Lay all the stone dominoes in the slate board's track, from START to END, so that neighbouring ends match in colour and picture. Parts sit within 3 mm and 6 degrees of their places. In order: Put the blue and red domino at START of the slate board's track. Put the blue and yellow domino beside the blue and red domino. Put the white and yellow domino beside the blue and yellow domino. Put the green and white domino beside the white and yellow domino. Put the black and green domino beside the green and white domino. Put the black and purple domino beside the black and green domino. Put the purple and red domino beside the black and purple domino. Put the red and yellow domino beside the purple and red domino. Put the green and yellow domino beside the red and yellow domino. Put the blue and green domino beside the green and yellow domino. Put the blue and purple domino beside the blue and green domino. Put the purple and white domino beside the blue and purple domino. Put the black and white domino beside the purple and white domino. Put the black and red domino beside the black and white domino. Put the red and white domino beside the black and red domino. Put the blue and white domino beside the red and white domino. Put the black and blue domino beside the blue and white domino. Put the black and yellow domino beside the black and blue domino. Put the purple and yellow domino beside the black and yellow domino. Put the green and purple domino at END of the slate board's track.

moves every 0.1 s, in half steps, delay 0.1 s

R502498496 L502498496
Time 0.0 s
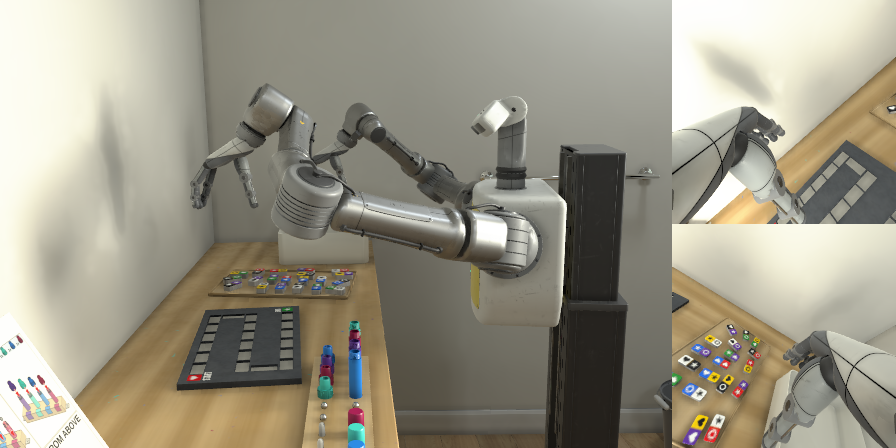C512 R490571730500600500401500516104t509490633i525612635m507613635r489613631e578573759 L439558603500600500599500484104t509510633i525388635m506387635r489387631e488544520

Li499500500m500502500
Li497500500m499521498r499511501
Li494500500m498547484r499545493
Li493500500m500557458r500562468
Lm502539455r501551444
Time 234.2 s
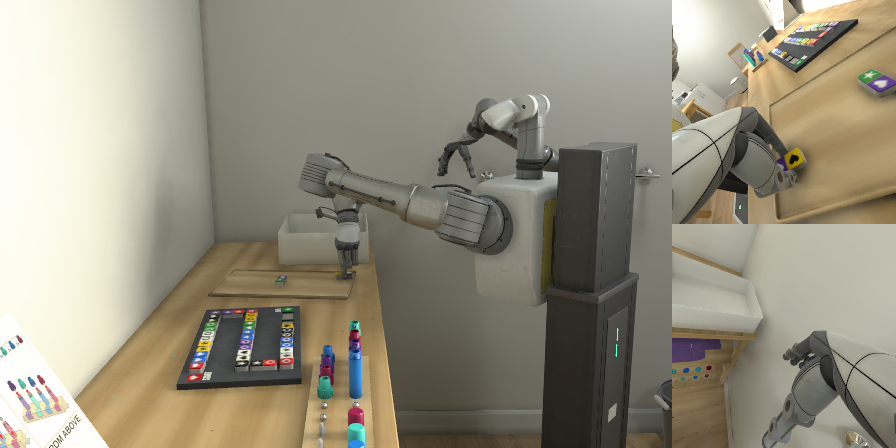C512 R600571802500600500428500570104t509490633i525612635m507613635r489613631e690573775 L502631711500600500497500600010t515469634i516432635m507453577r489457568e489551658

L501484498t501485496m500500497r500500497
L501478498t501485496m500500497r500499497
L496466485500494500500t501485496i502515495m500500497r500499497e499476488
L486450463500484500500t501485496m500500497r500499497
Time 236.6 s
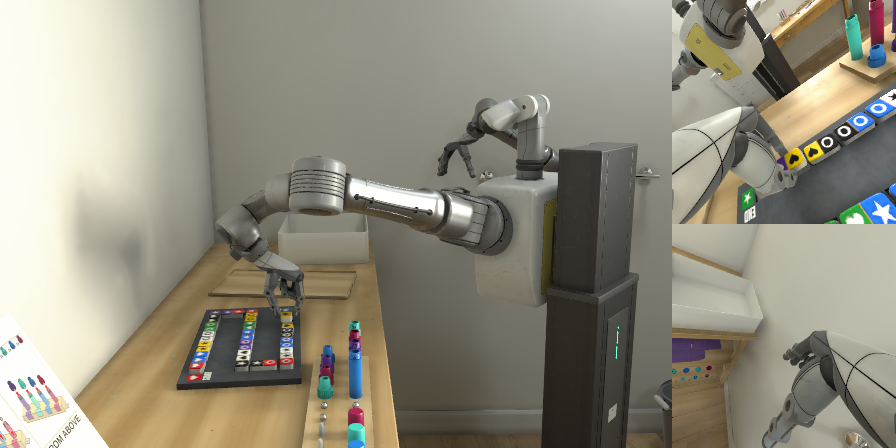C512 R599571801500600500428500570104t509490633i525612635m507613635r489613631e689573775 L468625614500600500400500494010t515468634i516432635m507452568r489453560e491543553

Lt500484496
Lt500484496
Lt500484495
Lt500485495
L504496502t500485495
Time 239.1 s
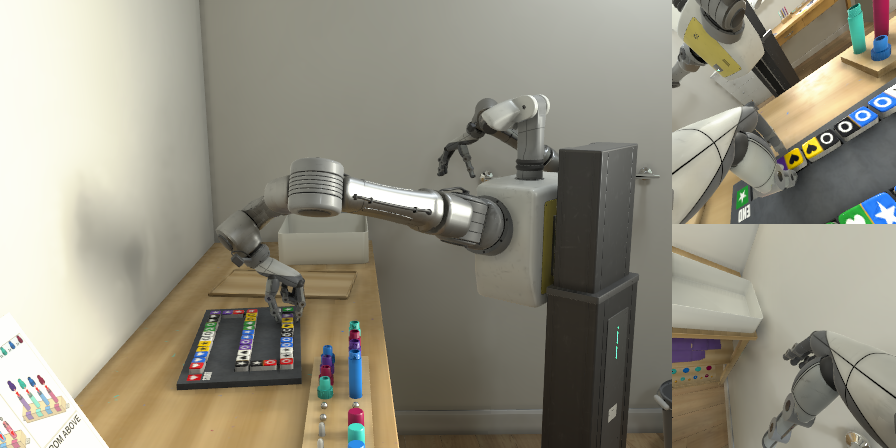C512 R600571802500600500428500570104t509490633i525612635m507613635r489613631e689573775 L468629614500600500400500492011t515469634i517431635m507452568r489453560e490544554

hold
Lt500501500i500499500
Lt500502500i500497500
Lt499504500i500495500m500501503r500501503
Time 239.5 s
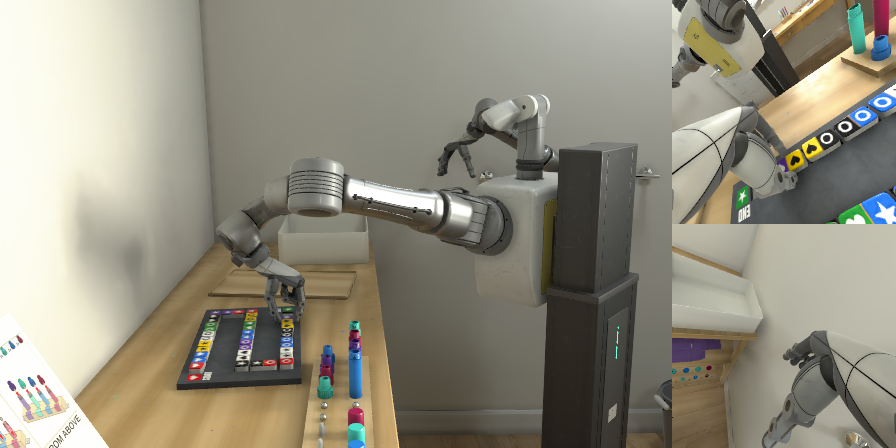C512 R600571802500600500428500570104t509490633i525612635m507613635r489613631e689573775 L468629614500600500400500492014t515471634i516430635m507452568r489453560e490544554

Lm500501507r500501505
Lm500502508r500501506
Lm500500507r500501506
Lm499500505r500502505
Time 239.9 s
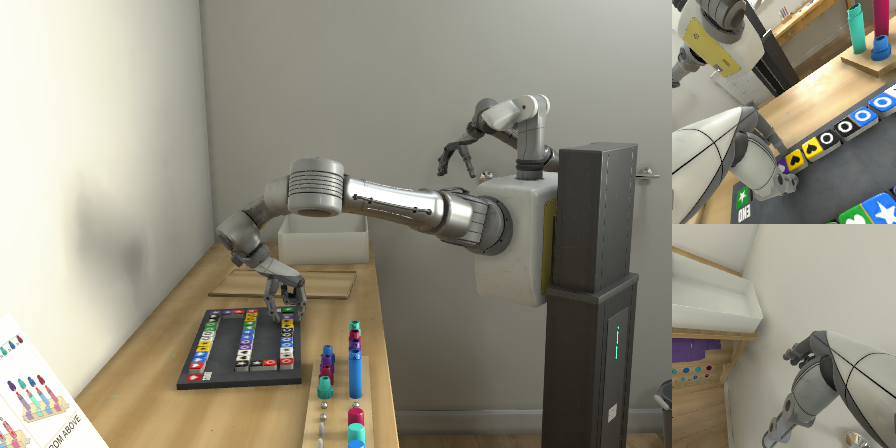C512 R600571802500600500428500570104t509490633i525612635m507613635r489613631e689573775 L468629614500600500400500492019t514474634i516425635m507453574r489454565e490544554

L501496498r500502504
L501492498m500500502
L500488500
L502482501
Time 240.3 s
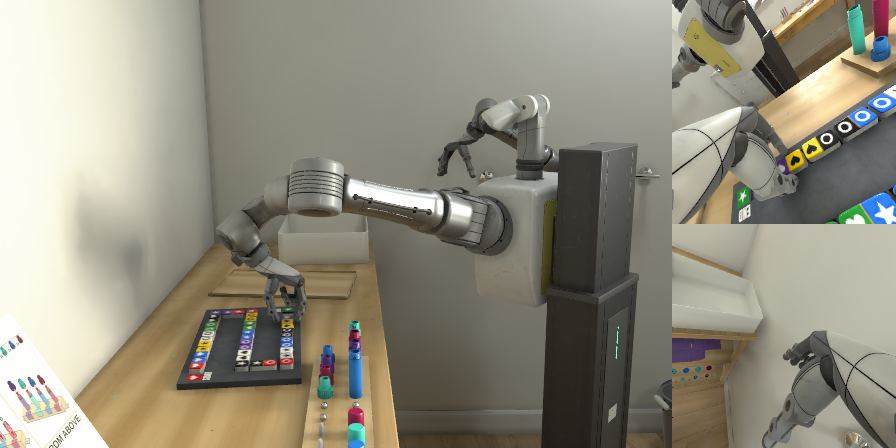C512 R600571802500600500428500570104t509490633i525612635m507613635r489613631e689573775 L468628614500600500400500492019t514475634i517424635m507454579r489457571e490544554

L502474501500498500500
L501468512500488500500
L498468528500472500500
L496476547500454500500
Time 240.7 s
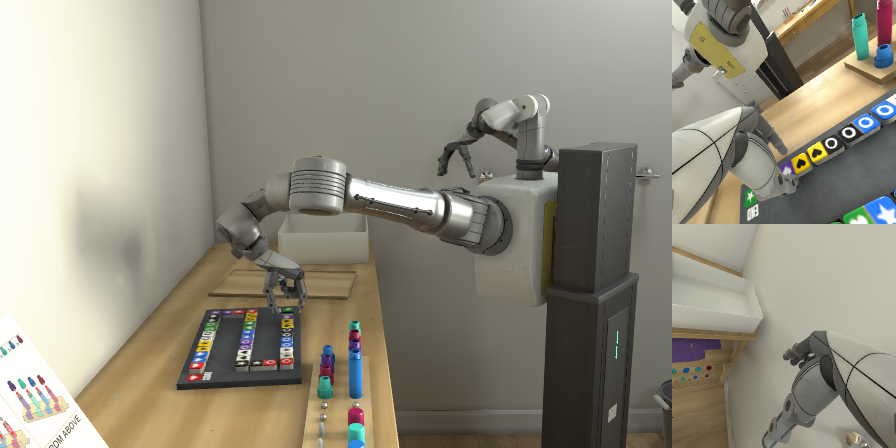C512 R600571802500600500428500570104t509490633i525612635m507613635r489613631e689573775 L468624615500600500401500489020t514475634i517424635m507454580r489457571e491543553

L492488560500442500500
L492496571502430501500e499490506
L493498578502424501500e501492503
L494498581502422501500e503494499
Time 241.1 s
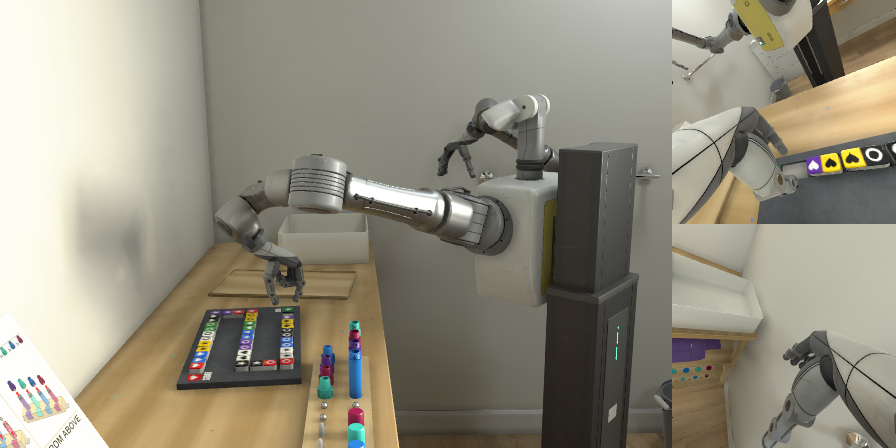C512 R599571802500600500428500570104t509490633i525612635m507613635r489613631e689573775 L466621627500600499412500452020t514475634i517424635m507454580r489457571e491542554

L492500580502420501500
L491498582504420502500
L492500580501420503500
L494498576501422503500
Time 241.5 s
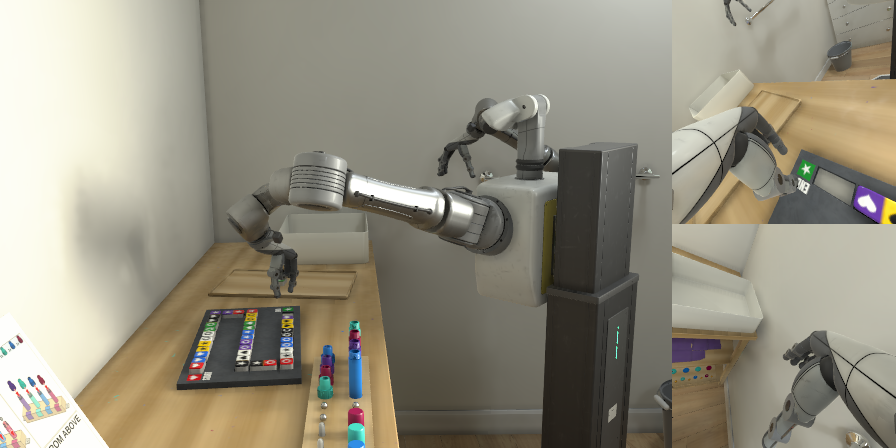C512 R600571802500600500428500570104t509490633i525612635m507613635r489613631e689573775 L464621644500600499452499412020t514475634i517424635m507453580r489457571e491541554

L492498575503424503500
L493498574505430503500
L495498573505434503500
L498498572504432502500
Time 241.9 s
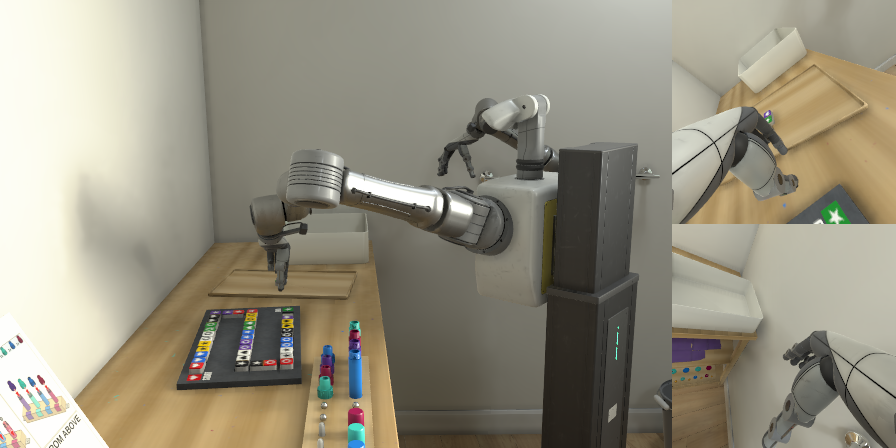C512 R600571802500600500428500570104t509490633i525612635m507613635r489613631e689573775 L462621659501600498504498400020t514475634i517424635m507453580r489457571e489540558

L496498575503426503500
L495498579503424503500
L492498584503422503500
L492500584503420503500
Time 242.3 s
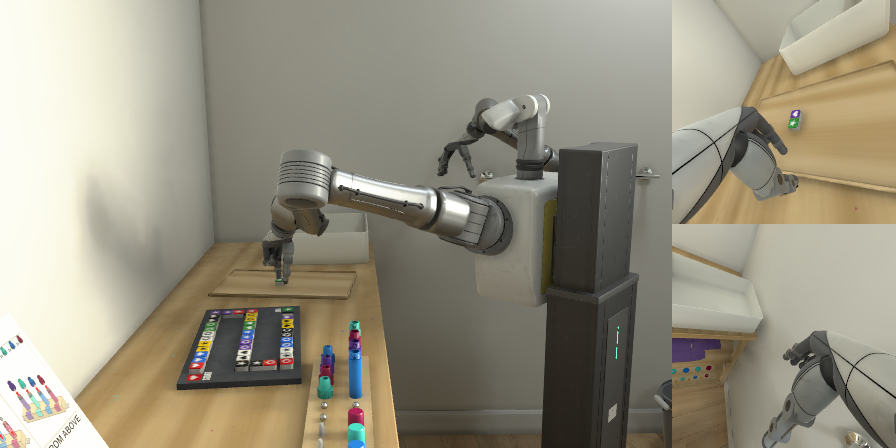C512 R600571802500600500428500570104t509490633i525612635m507613635r489613631e689573775 L460621675501600499552498415020t514475634i517424635m507453580r489457571e483542569

L493502583501420503500
L493502578501424503500
L493506567501432503500e486502630
L495508555501444503500e496502615
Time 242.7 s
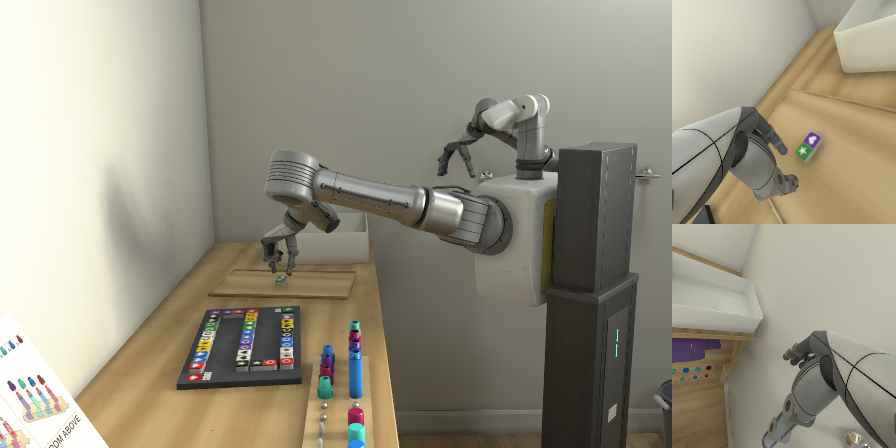C512 R600571802500600500428500570104t509490633i525612635m507613635r489613631e689573775 L458621692501600500589499455020t514475634i517424635m507453580r489457571e476544594

L497512540499460502500
L500512524499476502500
L500506509499488502500
hold
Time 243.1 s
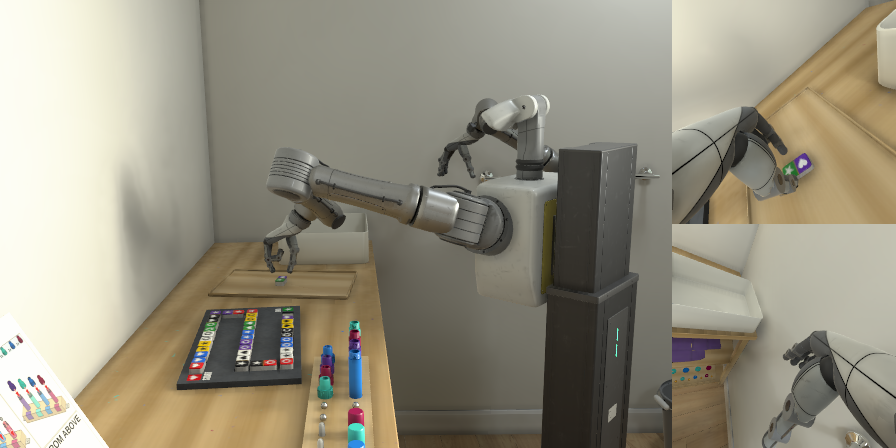C512 R600571802500600500428500570104t509490633i525612635m507613635r489613631e690573775 L457624701500600500599500484020t514475634i517424635m507453580r489457571e475544611

L499498497
hold
L501504498
L501514498
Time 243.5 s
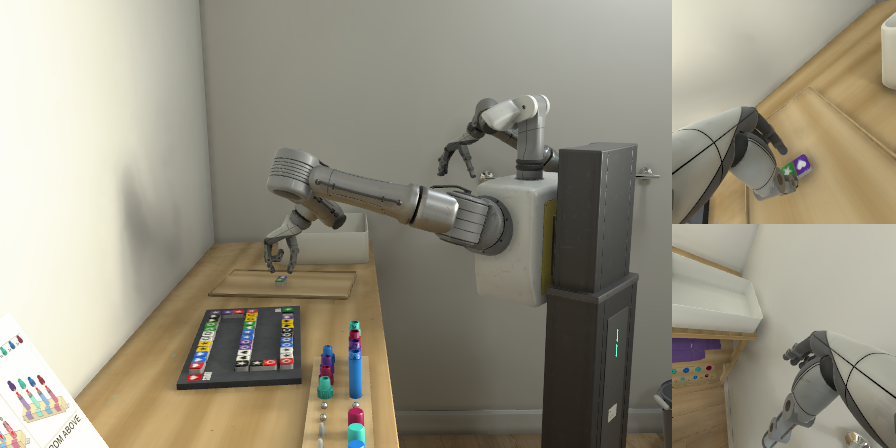C512 R600571802500600500428500570104t509490633i525612635m507613635r489613631e690573775 L457624701500600500599500486020t514475634i517424635m507453580r489457571e475545612

L499522497
L499526497
L501522498
L502518496
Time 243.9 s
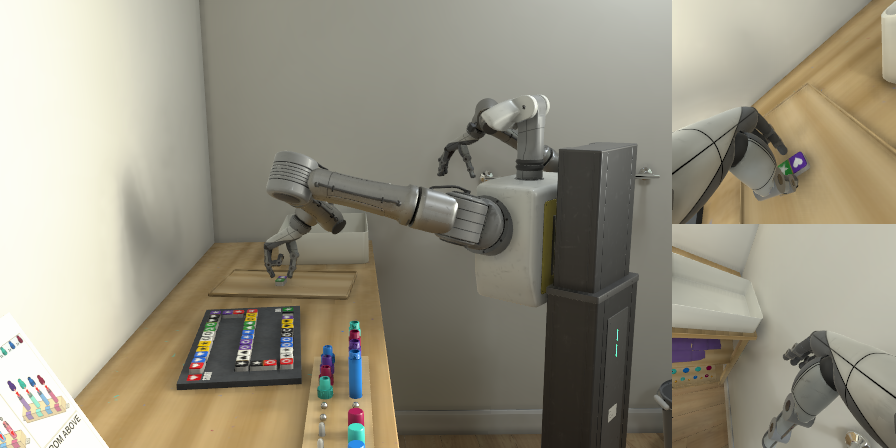C512 R600571802500600500428500570104t509490633i525612635m507613635r489613631e690573775 L457628702500600500599500486020t514475634i517424635m507453580r489457571e474547613

L500510496
L499504497
hold
hold
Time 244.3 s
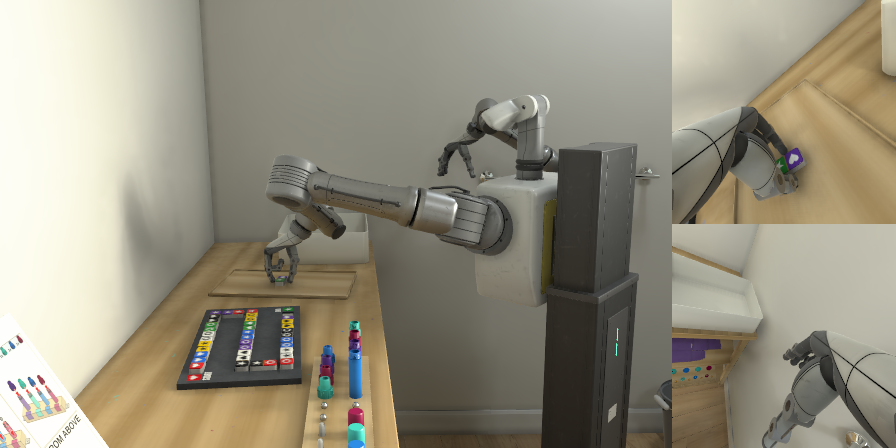C512 R600571802500600500428500570104t509490633i525612635m507613635r489613631e690573775 L457631701500600500599500486020t514475634i517424635m507453580r489457571e474549613

hold
hold
hold
L500498496
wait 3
Lt501497500i500502500
Lt501495500i500505500
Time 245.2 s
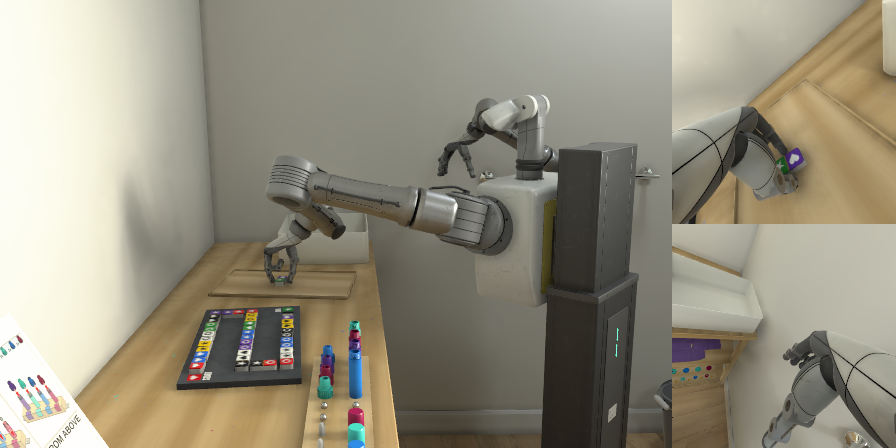C512 R600571802500600500428500570104t509490633i525612635m507613635r489613631e690573775 L457631701500600500599500486019t514474634i517424635m507453580r489457571e474549613

Lt501495500
Lt501496500i500505500
Lt501496500i500505500
Lt500501500i500501500
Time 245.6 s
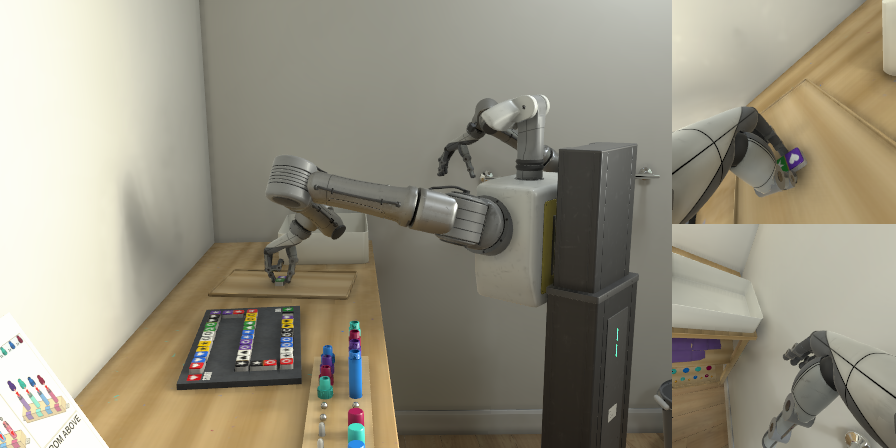C512 R600571802500600500428500570104t509490633i525612635m507613635r489613631e690573775 L457631701500600500599500486012t515469634i517429636m507453580r489457571e474549613

Lt500495498i500505498
Lt501489497i502511497m500500497r500500497
Lt501484495i502515495
Lt501485496m500500496r500500497
L501496498t501485496m500500497r500500497
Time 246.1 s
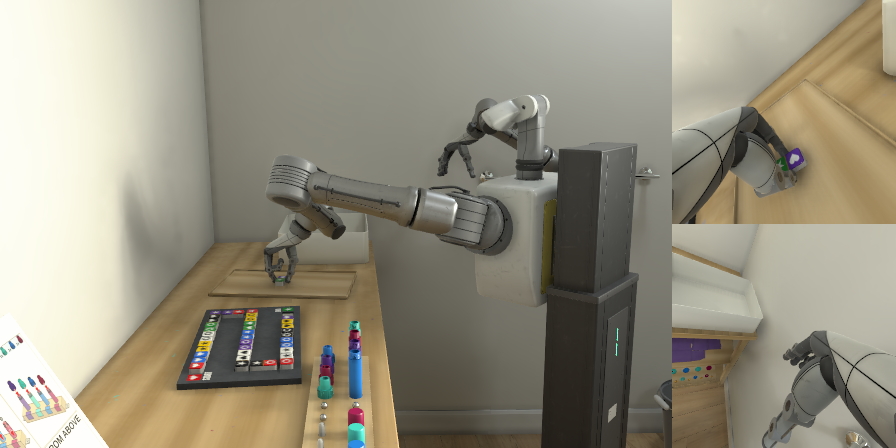C512 R600571802500600500428500570104t509490633i525612635m507613635r489613631e690573775 L457631701500600500599500486010t515468634i517431635m507453577r489457568e474549613

L501492498t501485496m500500497r500500497
L501486498t501485496m500500497r500500497
L501478498t501485496m500500497r500499497
L501468494500506500500t501485496m500500497r500499497
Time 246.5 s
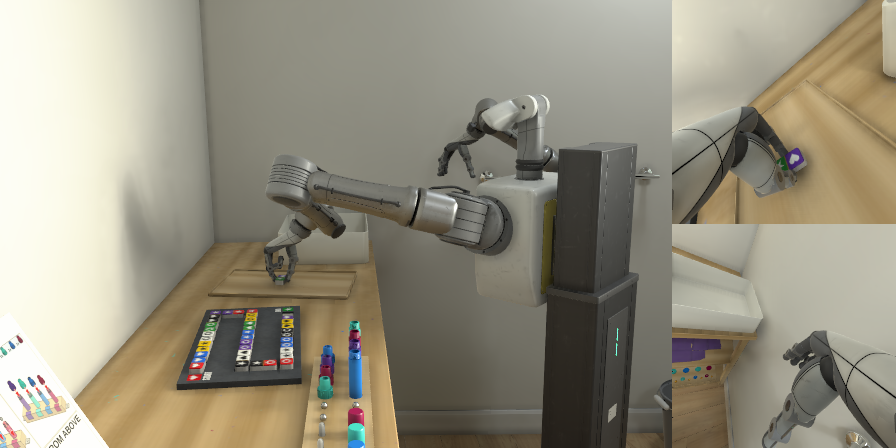C512 R600571802500600500428500570104t509490633i525612635m507613635r489613631e690573775 L457630701500600500599500486010t515468634i516432635m507453573r489456565e474548613

L502454481500518500500t501485496m500500497e505472465
L504450467500534500500t501485496m500499497r500499498e506468434
L507464451500552500500t501485496
L508484440501564498500t501485496m500499498r500499499
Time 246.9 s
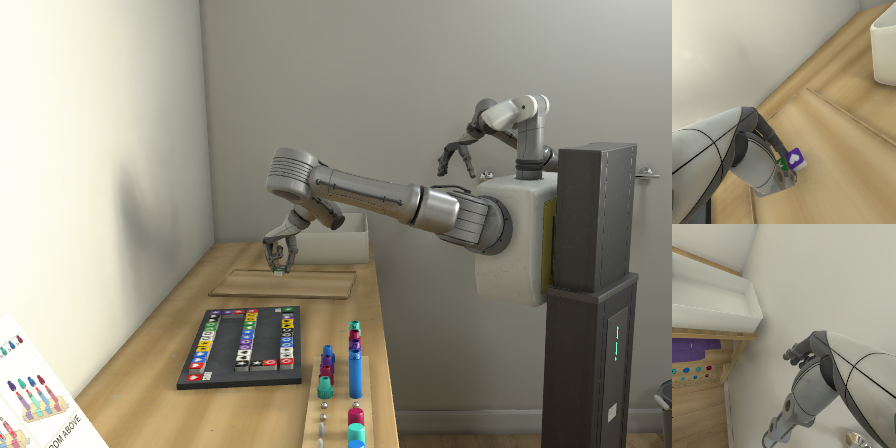C512 R600571802500600500428500570104t509490633i525612635m507613635r489613631e690573775 L457621698499600500596500474010t516468634i516432635m507453569r489455562e475543605

L507498433501572498500t501485496r500499499
L508500431501578498500t501485496
L508498429501580498500t500485496e530494397
L508498429501578498500t500485496e534486412
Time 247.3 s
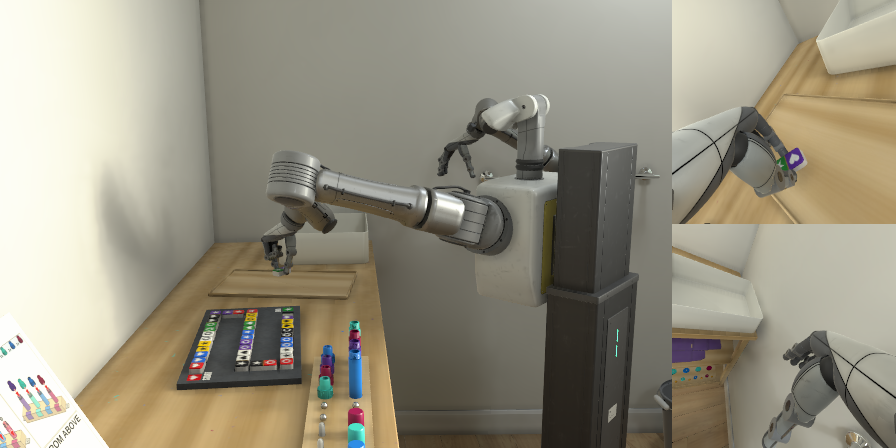C512 R600571802500600500428500570104t509490633i525612635m507613635r489613631e690573775 L459620686500600500572500431010t516468634i516431635m507452567r489454560e478543581

L509498433501574498500t500485496e532484431
L509500438500570500500t500485496e526482453
L506500439500568500500t500485496e520486465
L507500442501568498500t500485496e514496474
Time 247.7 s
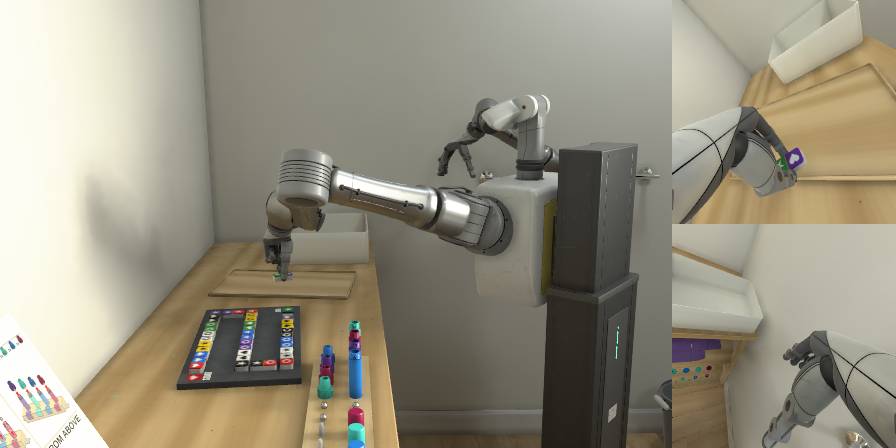C512 R600571802500600500428500570104t509490633i525612635m507613635r489613631e690573775 L461620672499600500527500404010t516468634i516431635m507452567r489454560e485540566

L508498440499570497500t500485496e507510479
L510498434498576499500t500485496e502516486
L512496431499580497500t500485496
L514496432499580497500t500485496
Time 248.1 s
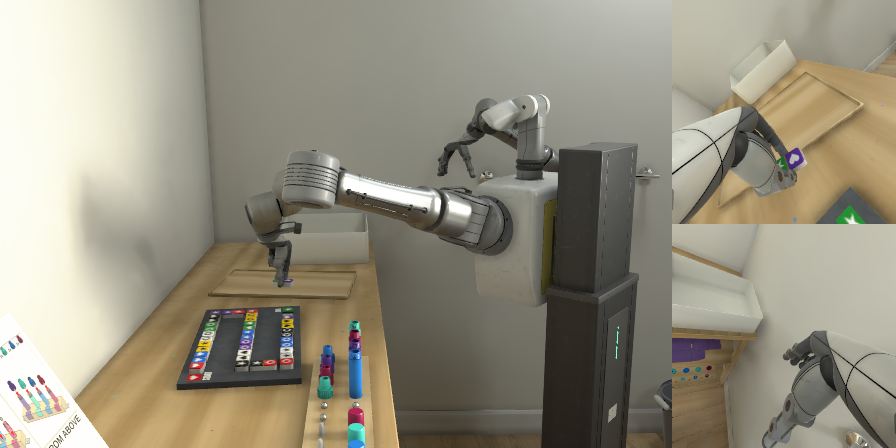C512 R600571802500600500428500570104t509490633i525612635m507613635r489613631e689573775 L462620659499600500477500403010t516468634i516431635m507452567r489454560e488541559

L511498433499580497500t500485496
L512498431497582497500t500485496
L512500431496582498500t500485496
L510502430496580498500t500485496e488502521
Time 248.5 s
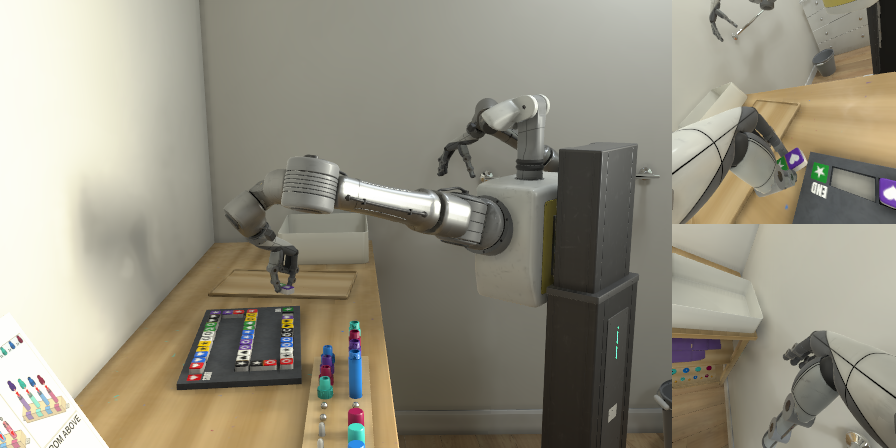C512 R600571802500600500428500570104t509490633i525612635m507613635r489613631e689573775 L464620645499600501428500431010t516468634i516431635m507452567r489454560e487544559

L510508436496574498500t500485496
L508514444496566498500t500485496
L507522455496552498500t500485496
L506526468498536499500t500485496
